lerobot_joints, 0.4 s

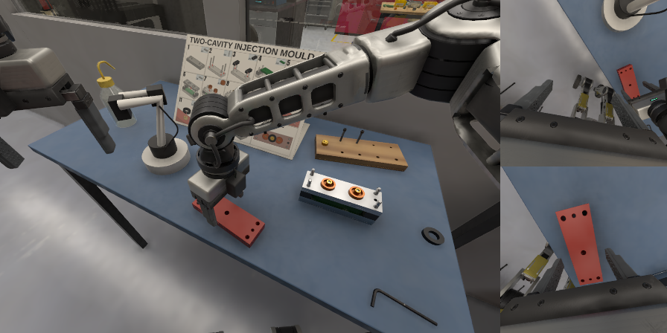R joints 103 8 -109 101 -80 71 40, 361 31 893, 0 0 -100, 77 -64 0, 78. L joints 120 62 -95 118 -67 103 -111, 349 250 1071, 0 0 -100, 20 -98 0, 110. Torso joints 378. Base. Camera 121 -5 1253, 70 -5 -71, -6 -100 0
{"right_j1.pos": 102.8, "right_j2.pos": 7.5, "right_j3.pos": -108.8, "right_j4.pos": 101.3, "right_j5.pos": -80.4, "right_j6.pos": 71.0, "right_j7.pos": 39.6, "right_grip.pos": 71, "left_j1.pos": 120.3, "left_j2.pos": 62.3, "left_j3.pos": -94.8, "left_j4.pos": 118.2, "left_j5.pos": -66.9, "left_j6.pos": 102.7, "left_j7.pos": -110.8, "left_grip.pos": 100, "t1.pos": 377.8, "forward.pos": 0.0, "left.pos": 0.0, "turn_left.pos": 0.0}

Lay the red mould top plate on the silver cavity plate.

{"right_j1.pos": 100.0, "right_j2.pos": 6.6, "right_j3.pos": -111.2, "right_j4.pos": 100.5, "right_j5.pos": -83.5, "right_j6.pos": 68.6, "right_j7.pos": 40.3, "right_grip.pos": 71, "left_j1.pos": 120.3, "left_j2.pos": 62.3, "left_j3.pos": -94.8, "left_j4.pos": 118.2, "left_j5.pos": -66.9, "left_j6.pos": 102.7, "left_j7.pos": -110.8, "left_grip.pos": 100, "t1.pos": 377.9, "forward.pos": 0.2, "left.pos": 0.0, "turn_left.pos": 0.0}
